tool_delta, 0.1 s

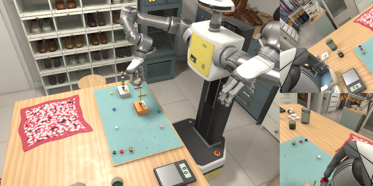R -11 710 966, 21 94 -27, -79 0 -61, 3, tips 17 37 123, 19 64 124, 7 48 71, -11 45 63. L 329 473 583, 0 100 0, 92 0 40, 104, tips 9 10 133, 25 -112 135, 6 -113 135, -11 -113 131. Base. Camera 888, 0 62 78, 100 1 0

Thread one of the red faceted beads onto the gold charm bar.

R504500501500500500497t501504499i501495498m500500501r500500501 L499501500500500500500 B500500500
